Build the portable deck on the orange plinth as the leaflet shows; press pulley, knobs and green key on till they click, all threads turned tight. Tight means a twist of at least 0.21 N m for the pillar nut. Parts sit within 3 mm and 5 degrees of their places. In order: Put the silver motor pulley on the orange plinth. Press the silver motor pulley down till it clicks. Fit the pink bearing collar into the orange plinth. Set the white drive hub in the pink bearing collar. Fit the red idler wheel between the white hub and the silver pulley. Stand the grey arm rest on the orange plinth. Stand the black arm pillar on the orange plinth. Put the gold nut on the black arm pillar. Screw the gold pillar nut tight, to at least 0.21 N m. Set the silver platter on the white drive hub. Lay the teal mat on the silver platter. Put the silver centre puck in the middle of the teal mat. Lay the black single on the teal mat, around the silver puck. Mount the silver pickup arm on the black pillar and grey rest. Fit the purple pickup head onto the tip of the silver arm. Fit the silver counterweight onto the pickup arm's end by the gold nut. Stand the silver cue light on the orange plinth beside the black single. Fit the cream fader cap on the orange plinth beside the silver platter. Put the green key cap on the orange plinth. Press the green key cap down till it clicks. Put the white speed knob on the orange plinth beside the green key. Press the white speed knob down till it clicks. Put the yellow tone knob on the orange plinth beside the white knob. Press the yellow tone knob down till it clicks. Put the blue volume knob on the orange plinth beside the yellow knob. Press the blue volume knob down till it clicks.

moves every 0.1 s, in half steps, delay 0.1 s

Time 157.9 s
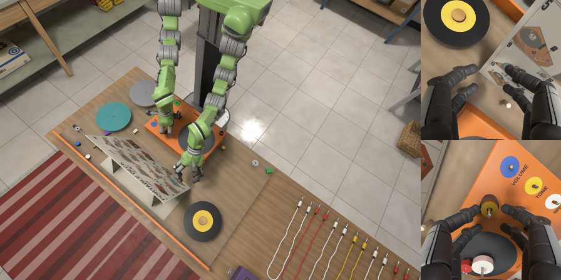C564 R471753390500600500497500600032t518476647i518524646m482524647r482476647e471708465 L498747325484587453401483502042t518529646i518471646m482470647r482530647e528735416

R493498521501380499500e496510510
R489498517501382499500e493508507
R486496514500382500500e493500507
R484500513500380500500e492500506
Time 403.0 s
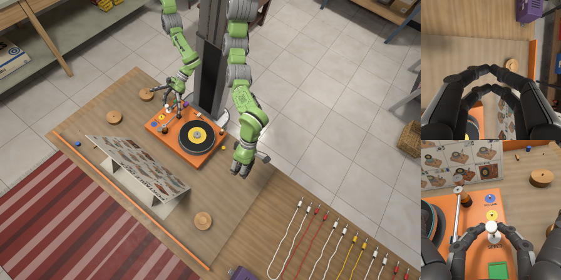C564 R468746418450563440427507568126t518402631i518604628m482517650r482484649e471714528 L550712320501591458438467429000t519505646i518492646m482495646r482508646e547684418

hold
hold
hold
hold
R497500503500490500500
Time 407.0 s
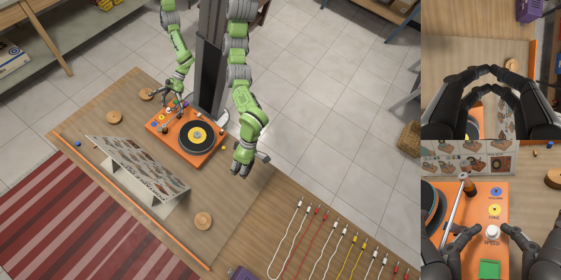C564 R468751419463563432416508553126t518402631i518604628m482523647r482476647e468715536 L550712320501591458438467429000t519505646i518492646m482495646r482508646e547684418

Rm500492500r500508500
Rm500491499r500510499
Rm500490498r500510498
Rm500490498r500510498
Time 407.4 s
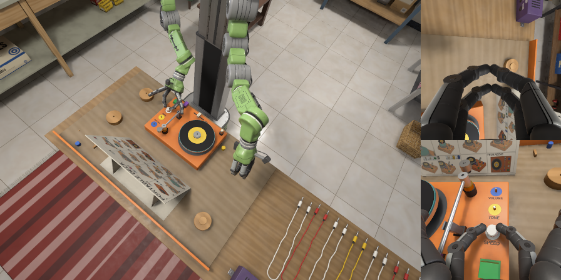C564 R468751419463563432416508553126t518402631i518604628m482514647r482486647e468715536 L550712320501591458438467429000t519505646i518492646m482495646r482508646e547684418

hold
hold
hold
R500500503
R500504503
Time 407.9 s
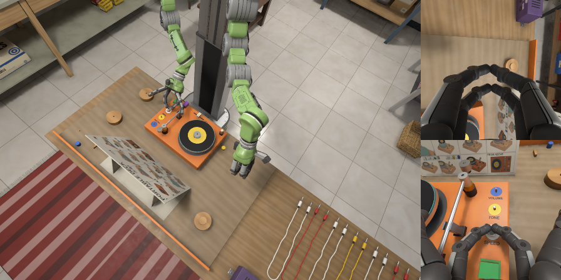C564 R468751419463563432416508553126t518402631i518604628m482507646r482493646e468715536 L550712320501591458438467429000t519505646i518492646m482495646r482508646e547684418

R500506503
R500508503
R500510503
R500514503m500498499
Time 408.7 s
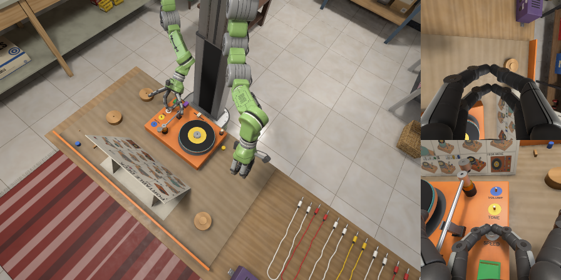C564 R468752419463563431415508553126t518402631i518604628m482507645r482493646e468715536 L550711320501591458438467429000t519505646i518492646m482495646r482508646e547684417

R501516504r500503499
R501510504r500504498
R501506504r500503499
R501502504m500499500r500501500
R500496503
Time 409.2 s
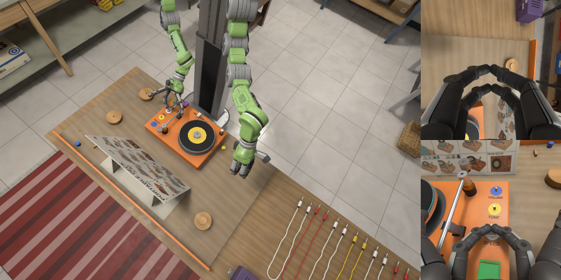C564 R468752419463563432415508553126t518402631i518604628m482507645r482494645e468715535 L549712320501591458438467429000t519505646i518492646m482495646r482508646e547684417

R499492504
R499488504
hold
hold
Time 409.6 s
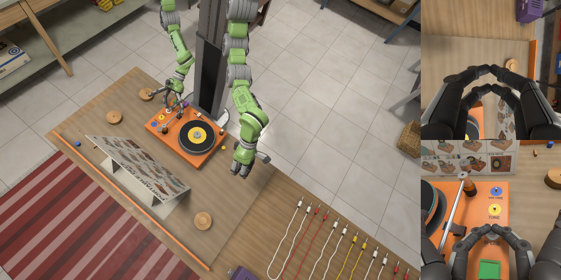C564 R468750419463563432415508553126t518402631i518604628m482507645r482493646e468715536 L550712320501591458438467429000t519505646i518492646m482495646r482508646e547684417

R500498503
hold
R500496503 L499500504
R500480503 L499512518504502499500t500503500i500499500m500497500r500502500
R496462501 L499528535507504499500t500514500i500490500m500486501r500512501
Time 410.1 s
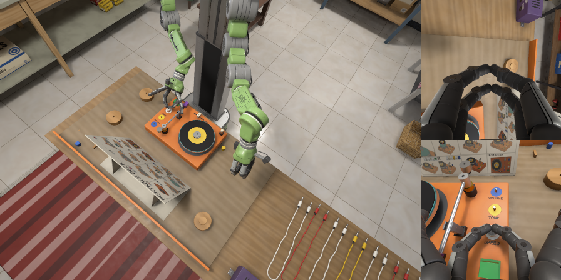C564 R468750419463563432416508553126t518402631i518604628m482507645r482493646e468715536 L550712320501591458438467429000t519505646i518492646m482495646r482508646e547684418

R473454493500502503500 L497544551513504499500t500520500i500484500m500479501r500519501
R445458484 L496554561516504499500i500485501
R418466475500502503500 L494562568517506497500m500489500r500510500
R401474469499504504500 L494570574518508499500i500496500m500496500r500503500
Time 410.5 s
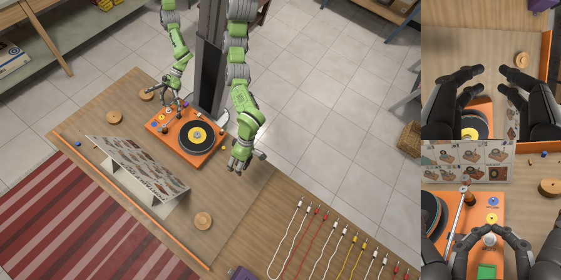C564 R463742417462563432416507554126t518402631i518604628m482507645r482493646e468713534 L549720329501594465436474428027t519522646i518479646m482478647r482523647e547688423

R393480466 L494572576520508500500
R391482468499504504500 L494572576521508499500
R390480466499504504500 L494572576520508497500m500501500
R390480466499504504500 L494574576520508497500r500499500
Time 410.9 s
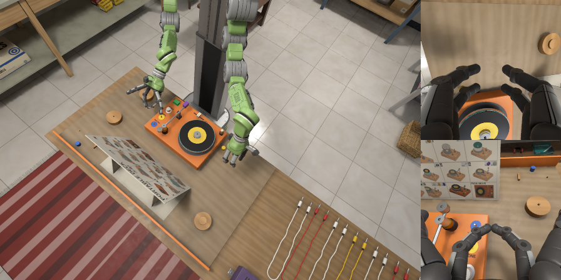C564 R441738410459562433417505555126t518402631i518604628m482507645r482493646e469713528 L548735344500597477431484429034t519525646i518475647m482474647r482526647e547694432

R390480466499504504500 L496570575520506500500t500499500
R391480468499504504500 L496566572520506500500m500501500r500499500
R391480468 L497558562517506500500
R391480468499504504500 L497552554514506500500
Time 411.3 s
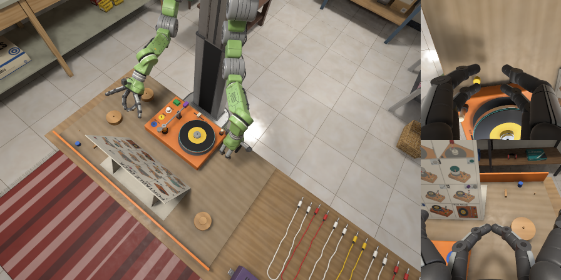C564 R419734403456561434418504557126t518402631i518604628m482507645r482493646e465711518 L547750359500600491428494431033t519524646i518475647m482475647r482525647e546699441

R390480466499504504500 L497542545511504500500
R391480465499504504500 L497534537508504500500
R394482468 L497518523506502500500
R398482469499504504500 L500506511
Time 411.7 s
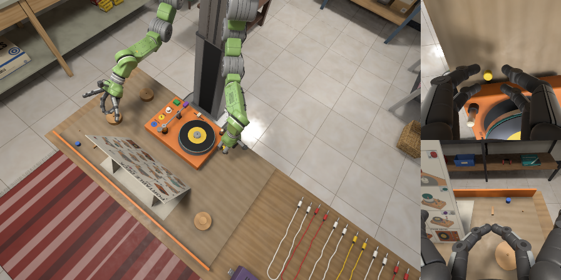C564 R396730395453559434419502559126t518402631i518604628m482507645r482493646e456708506 L546759368500600499425499433033t519524646i518475647m482475647r482525647e546702446

R407484472
R419484476500502503500
R436486482500502503500
R452490486
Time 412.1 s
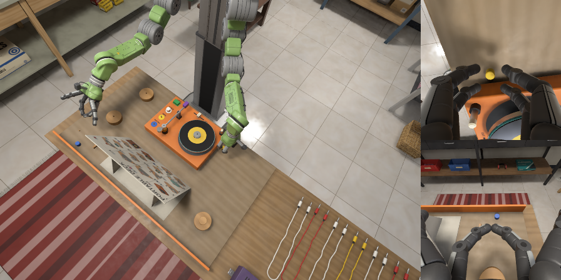C564 R376727389451558435420501561126t518402631i518604628m482507645r482493646e446702495 L546760369500600500425500434033t519524646i518475647m482475647r482525647e546702447

R473494493
hold
hold
R500498503
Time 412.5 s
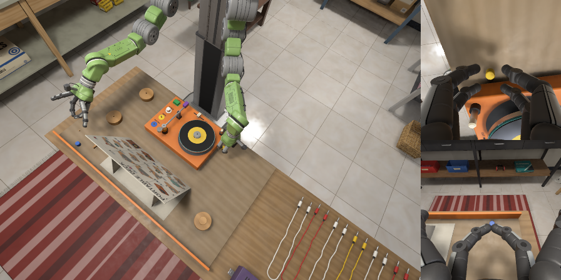C564 R370726386450558435421500561126t518402631i518604628m482507645r482493646e442699492 L546760369500600500425500434033t519524646i518475647m482475647r482525647e546702447

L500500503
L499516501
L499534501
L500544503
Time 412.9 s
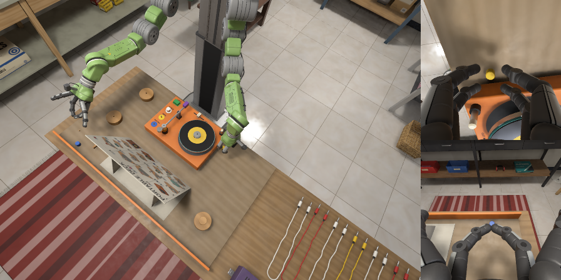C564 R370725386450558435421500561126t518402631i518604628m482507645r482493646e442699492 L546761370500600500425500434033t519524646i518475647m482475647r482525647e546703447

L501544504499502499500
L501536504
L500526503
L501514501
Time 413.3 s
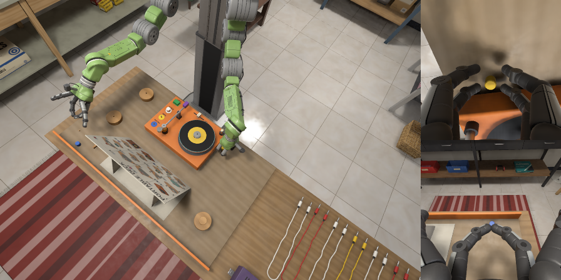C564 R370726386450558435421500561126t518402631i518604628m482507645r482493646e442699492 L546770370500600500425501434033t519524646i518475647m482475647r482525647e546706447

L500504503
hold
hold
Lt500498500i500503500m500503500r500497500
Lt500493500i500508500m500508500r500491500
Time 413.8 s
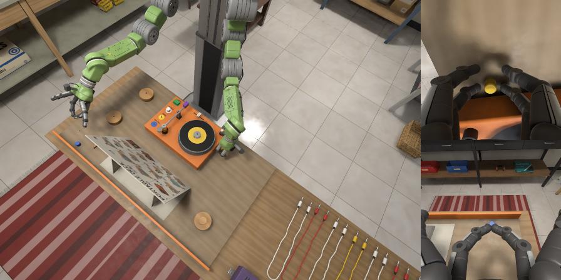C564 R370726386450558435421500561126t518402631i518604628m482507645r482493646e442699492 L546772370501600500425500434032t519524646i518475647m482476647r482524647e546707447

Lt500489500i500512500m500512500r500488500
Lt500498500i500504499m500504499r500496499
Lt500491496i500515494m500515494r500485494
Lt500485492i500524488m500526487r500474487
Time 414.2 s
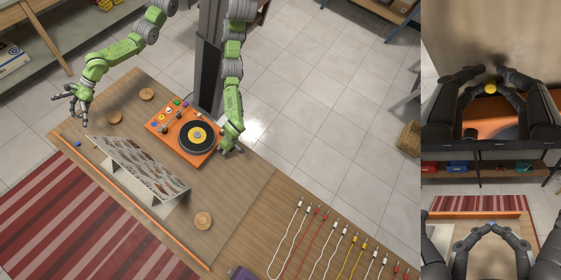C564 R370726386450558435421500561126t518402631i518604628m482507645r482493646e442699492 L546772370501600500425500434017t519517646i518484646m482482647r482518647e546707447

Lt500478489i500530483m500534481r500466481
Lt500485492i500521488m500533482r500467482
Lt500493497i500510495m500525488r500475488
Lt500501500i500500501m500515494r500485494
Lt500508503i500490505m500505499r500495499
Lt500509503i500488504m500503499r500497499
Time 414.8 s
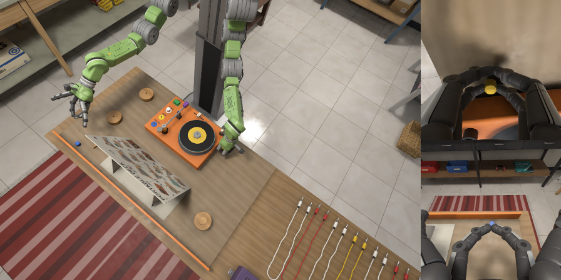C564 R370726386450558435421500561126t518402631i518604628m482507645r482493646e442699492 L546772370501600500425500434000t519508642i518497641m482484645r482516646e546707447

Lm500503499
Lt500494498i500507497m500516494r500484494
Lt500483492i500522488m500528486r500472486
Lt500479490i500528485m500533482r500467482
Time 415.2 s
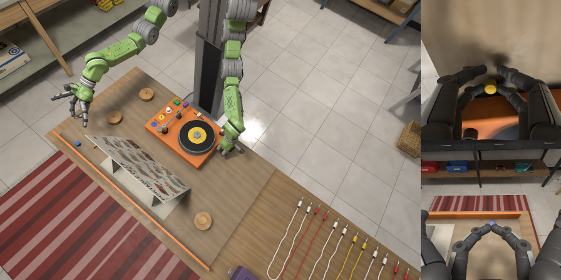C564 R370726386450558435421500561126t518402631i518604628m482507645r482493646e442699492 L546772370501600500425500434012t519515645i518487644m482483646r482517646e546707447

Lt500486493i500519489
Lt500494497i500509496m500525488r500475488
Lt500501500i500499500m500515494r500485494
Lt500508503i500490504m500505498r500495498
Lt500510503i500488504m500503499r500497499
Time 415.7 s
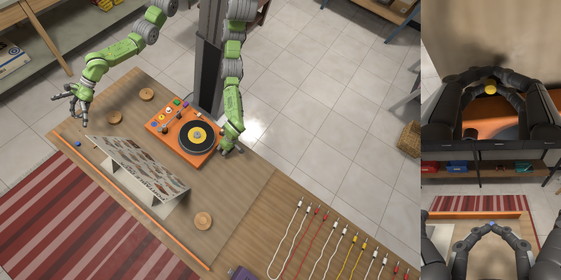C564 R370726386450558435421500561126t518402631i518604628m482507645r482493646e442699492 L546772370501600500425500434000t519509642i518496641m482484646r482516646e546707447

Lt500504501i500495502m500509497r500491497
Lt500490496i500513494m500522491r500478491
Lt500479490i500527485m500533482r500467482
Lr500467482
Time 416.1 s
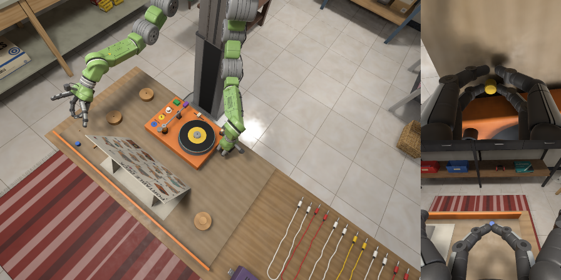C564 R370726386450558435421500561126t518402631i518604628m482507645r482493646e442699492 L546772370501600500425500434000t519509642i518495641m482484646r482516646e546707447

Lt500491495i500513493m500529485r500471485
Lt500498499i500503498m500520491r500480491
Lt500505502i500494503m500510496r500489496
Lt500510504i500487506m500502500r500497500
Li500488505r500497499
Lt500497499i500503498m500516494r500485494
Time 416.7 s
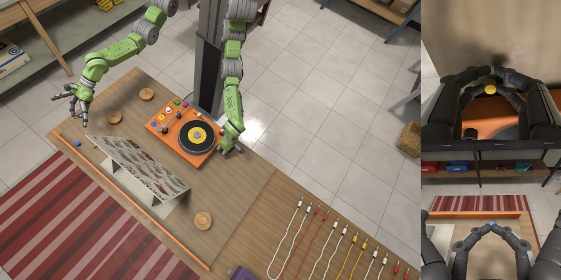C564 R370726386450558435421500561126t518402631i518604628m482507645r482493646e442699492 L546772370501600500425500434009t519514644i518489644m482483646r482517646e546707447

Lt500484492i500521488m500529486r500472486
Lt500480490i500528484m500534481r500467482
Li500519489
Lt500495498i500508497m500525488r500475488
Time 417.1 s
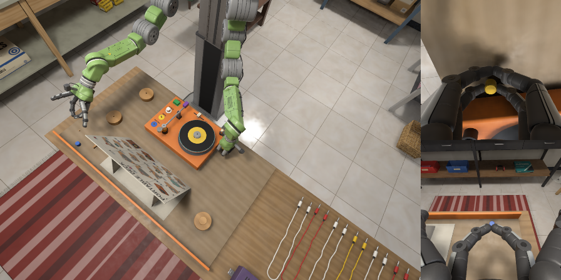C564 R370726386450558435421500561126t518402631i518604628m482507645r482493646e442699492 L546772370501600500425500434000t519508641i518497639m482485646r482516646e546707447

Lt500501501i500498502m500515494r500484494
Lt500508503i500489505m500505498r500494498
Lt500510503i500487505m500503499r500497499
Lt500504501i500495502m500509497r500491497
Lt500490496i500513494m500522490r500478490
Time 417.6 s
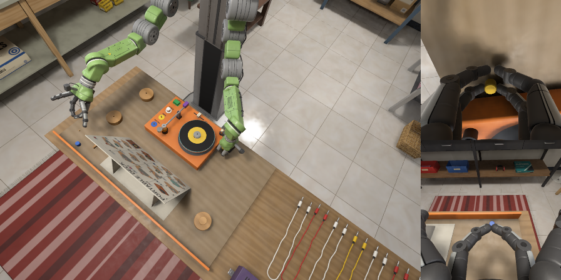C564 R370726386450558435421500561126t518402631i518604628m482507645r482493646e442699492 L546772370501600500425500434009t519514644i518489644m482483646r482517646e546707447

Lt500479490i500527484m500533482r500467482
Li500524486m500533482r500467482
Lt500491496i500513493m500529485r500471485
Lt500498499i500503499m500520491r500480491
Lt500505502i500494503m500510496r500490496
Lt500510504i500487506m500503500r500497500
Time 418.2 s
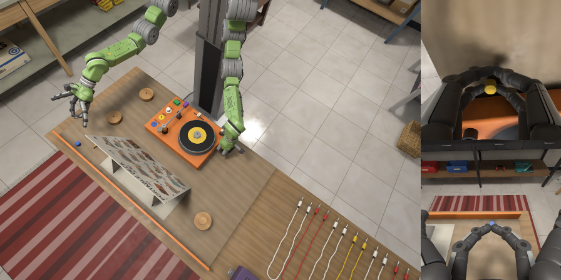C564 R370726386450558435421500561126t518402631i518604628m482507645r482493646e442699492 L546772370501600500425500434000t519508642i518497640m482484645r482516646e546707447

Lt500509503
Lt500497499i500503498m500516494r500484494
Lt500484493i500522488m500528486r500472486
Lt500480490i500528484m500534481r500466481
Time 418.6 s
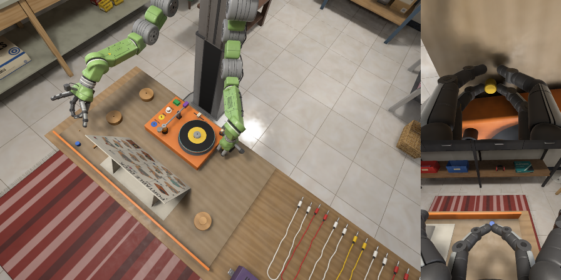C564 R370726386450558435421500561126t518402631i518604628m482507645r482493646e442699492 L546772370501600500425500434008t519513644i518490643m482484646r482516646e546707447

L500496503t500486493i500519489m500533482r500467482
L500480503t500494497i500508496m500525488r500475488
L499458501t500501500i500498501m500515494r500485494
L497436503t500508503i500489505m500505498r500495498
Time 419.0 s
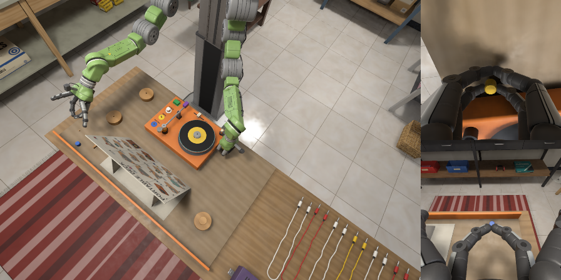C564 R370726386450558435421500561126t518402631i518604628m482507645r482493646e442699492 L546771370501600500425500434000t519508642i518497640m482484646r482516646e546706447

L492420506t500510503i500487505m500503499r500497499
L480408511t500504501i500495502m500509497r500491497
L465400518t500490496i500513494m500522490r500478490
L445408527t500479491i500527485m500533482r500467482
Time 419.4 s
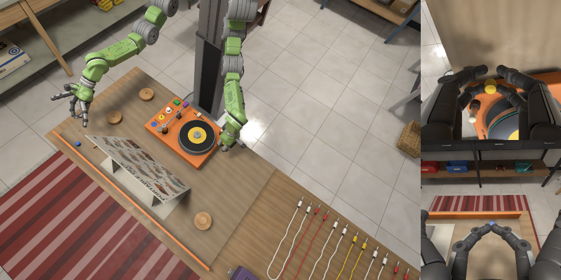C564 R370726386450558435421500561126t518402631i518604628m482507645r482493646e442699492 L544753371501600499425500434012t519516644i518488644m482483646r482517646e545700448

L426420534m500533482r500467482
L412440542t500491495i500513493m500529485r500471485
L402456547t500499499i500504499m500520492r500480492
L397472550t500505502i500494503m500510497r500489497
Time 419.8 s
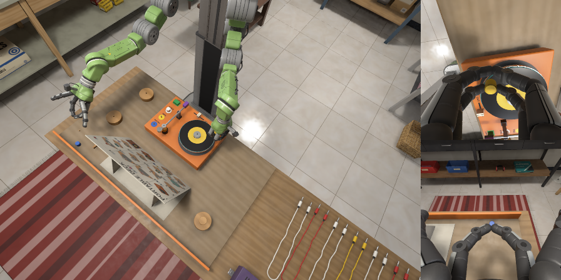C564 R370726386450558435421500561126t518402631i518604628m482507645r482493646e442699492 L531739376501600499425500434000t519507642i518497640m482484645r482516645e543695451

L394484550t500510503i500487505m500502499r500497499
L393492551t500509503m500503499r500497499
L393496551t500497499i500503498m500515494r500484494
L394500550t500484493i500521489m500528486r500472486
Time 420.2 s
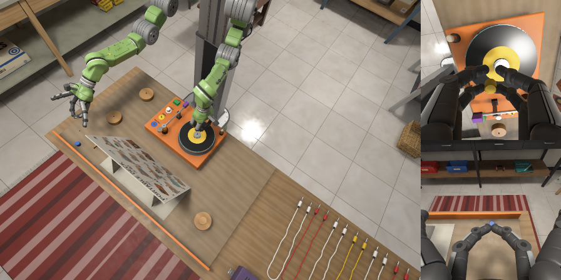C564 R369726387450558435421500561126t518402631i518604628m482507645r482493646e442699492 L510735386501600499425500434013t519516644i518487644m482483646r482517646e539694455

L394502550t500479490i500528484m500533482r500467481
L394508550t500486493i500519489
L395514551t500495497i500508496m500525488r500476488
L401526548t500502500i500499501m500516494r500485494
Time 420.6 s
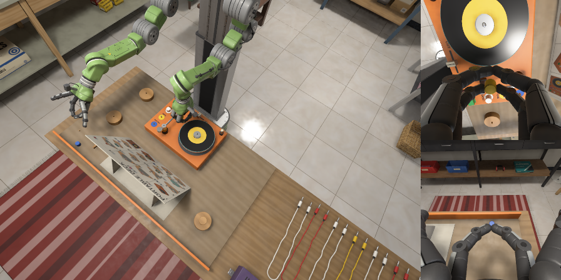C564 R369726387450558435421500561126t518402631i518604628m482507645r482493646e442699492 L488736396501600499425501434000t519507642i518497640m482484645r482515645e533696454

L408538544t500509503i500489505m500506499r500495499
L425548535t500510504i500487506m500503500r500498500
L443554528t500503502i500494503m500509497r500492497e479524501
Re499498499 L463554520t500490496i500513494m500523490r500478490e487524501
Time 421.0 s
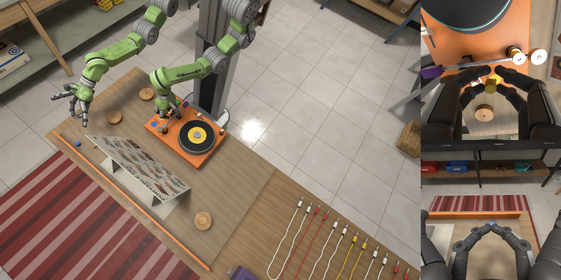C564 R369726387450558435421500561126t518402631i518604628m482507645r482493646e442700492 L468745405502600500425501434013t519516645i518487645m482483647r482517646e524701453

L479546513t500479490i500528484m500534481r500467482
L492528508r500467482
L497510503t500491496i500513493m500529485r500471485
Lt500498499i500503498m500520491r500480491
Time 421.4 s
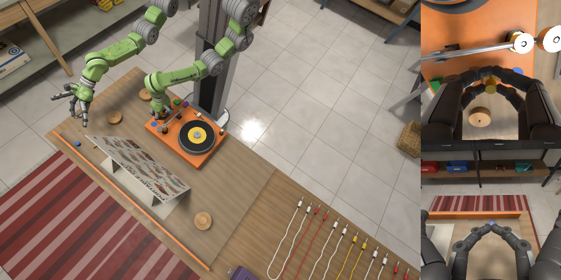C564 R369726387450558435421500561126t518402631i518604628m482507645r482493646e442699492 L464752407501600500425501434000t519508642i518497640m482485646r482516646e523704453

Lt500505502i500494503m500510496r500489496
Lt500510503i500486505m500503499r500497499
Lt500509503m500503499
Lt500497499i500503498m500516494r500485494
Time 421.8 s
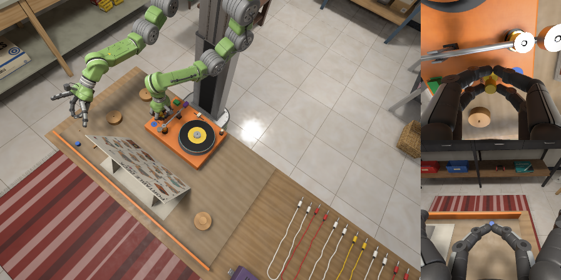C564 R369726387450558435421500561126t518402631i518604628m482507645r482493646e442699492 L463753407501600500425500434009t519514644i518489644m482483646r482517646e523704454

L504500501t500484493i500521489m500528486r500472486
Lt500479490i500528485m500533482r500467482
Lt500486493i500520489
Lt500495498i500508497m500525489r500475489
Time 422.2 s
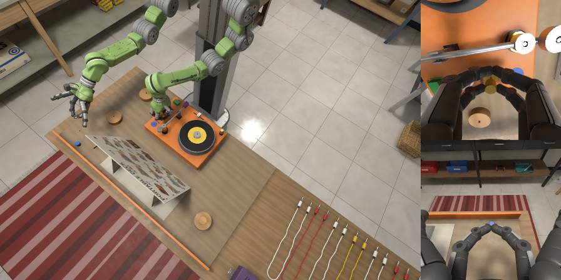C564 R369726387450558435421500561126t518402631i518604628m482507645r482493646e442699492 L464753407500600500425500434000t519508641i518497640m482484645r482516645e523705454

Lt500501500i500498501m500515494r500485494
Lt500508503i500489505m500505499r500495499
Lt500510503i500487505m500503499r500497499
Lt500507503r500497499
Lt500494498i500508496m500517493r500483493
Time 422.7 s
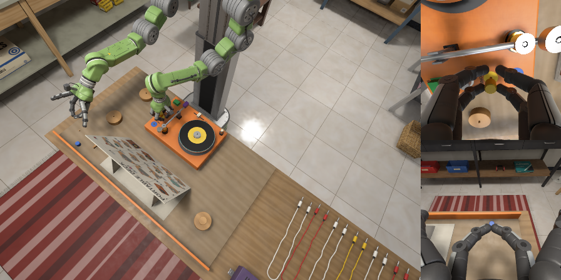C564 R369726387450558435421500561126t518402631i518604628m482507645r482493646e442699492 L464753407500600500425500434013t519516645i518487644m482483646r482517646e523705454

L501500501t500482492i500524487m500529485r500471485
L501504501t500480490i500528484m500533482r500467482
L501506501t500487493i500518490
L501508501t500494498i500508497m500525489r500475489
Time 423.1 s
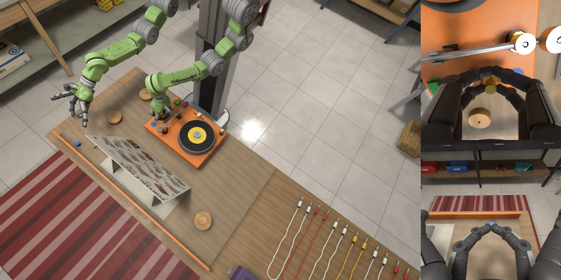C564 R369726387450558435421500561126t518402631i518604628m482507645r482493646e442699492 L464754407501600500425500434000t519508642i518497639m482484645r482516645e523705454

L501508501t500501500i500498501m500515494r500485494
L501508501t500508503i500489505m500505499r500495499
L501508501t500510503i500487505m500503499r500497499
L501508501t500504501i500495502m500509497r500491497
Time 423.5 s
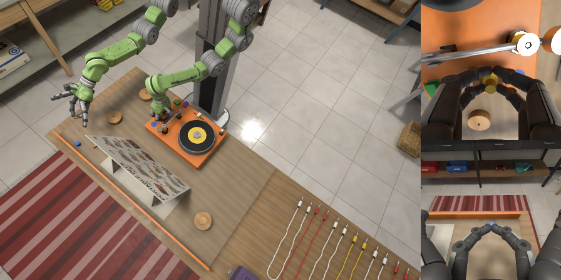C564 R369726387450558435421500561126t518402631i518604628m482507645r482493646e442699492 L464756407501600500425500434009t519514644i518489643m482483646r482517646e524706454

L501510501t500490496i500513494m500522490r500478490
L501510501t500479490i500527485m500533482r500467482
Lm500533482r500467482
L501500501t500491496i500513493m500529485r500471485
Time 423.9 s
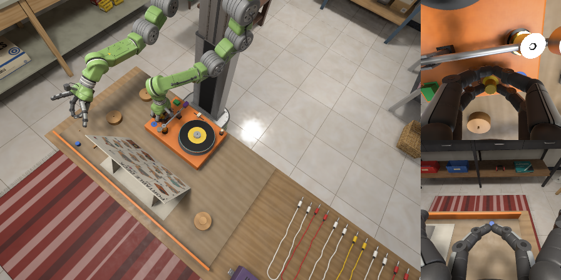C564 R369726387450558435421500561126t518402631i518604628m482507645r482493646e442699492 L464758407501600500425500434000t519508641i518497640m482484645r482516645e524706454

Lt500498499i500503498m500520491r500480491
Lt500505502i500494503m500511496r500490496
Lt500510503i500487505m500503499r500497499
Lt500509503i500488505r500497499
L501500501t500507503i500490504m500501500r500499500
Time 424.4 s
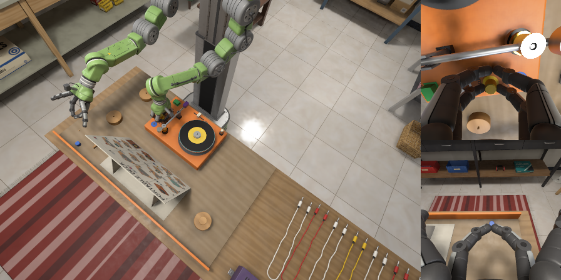C564 R369726387450558435421500561126t518402631i518604628m482507645r482493646e442699492 L464758407500600500425500434004t519512643i518492642m482484646r482517646e524707454

Lt500506502i500491502m500498500r500502500
Lt500506502i500492502m500495501r500505501
Lt500505501m500495501
Lt500502500r500504500
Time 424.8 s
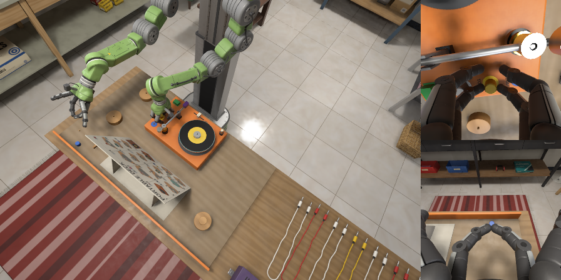C564 R369726387450558435421500561126t518402631i518604628m482507645r482493646e442699492 L464758407500600500425500434027t519522647i518479646m482480646r482520646e524707454

Li500499500m500498500r500502500
hold
Lt500499500
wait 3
L501490501
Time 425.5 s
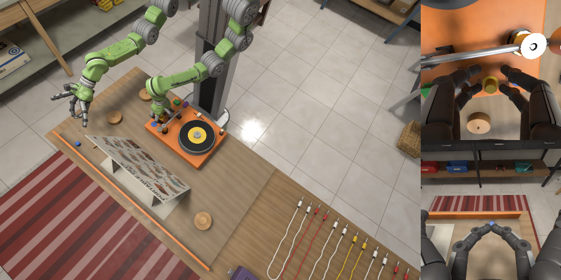C564 R369726387450558435421500561126t518402631i518604628m482507645r482493646e442699492 L464758407500600500425500434029t519522647i518477647m482477647r482522647e524707454

L501482501
L501478501
L503482503
L501488501
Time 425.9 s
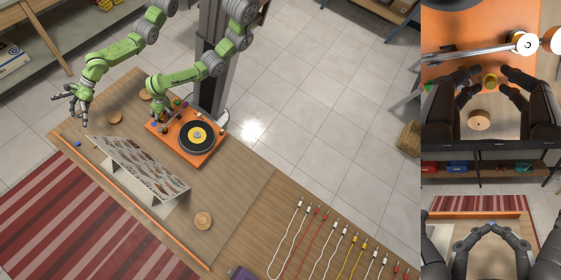C564 R369726387450558435421500561126t518402631i518604628m482507645r482493646e442699492 L464755407500600500425500434029t519522647i518477647m482477647r482522647e524706454

hold
hold
hold
Lt500495500i500505500m500505500r500495500
hold
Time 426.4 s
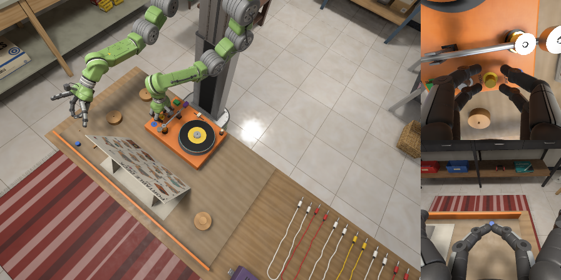C564 R369726387450558435421500561126t518402631i518604628m482507645r482493646e442699492 L464754406500600500425500434029t519522647i518477647m482477647r482522647e523705454

Lt500495500i500505500m500505500r500495500
Lt500495500i500506500m500505500r500495500
Lt500495500i500506500m500505500r500495500
Lt500495500i500506500m500505500r500495500
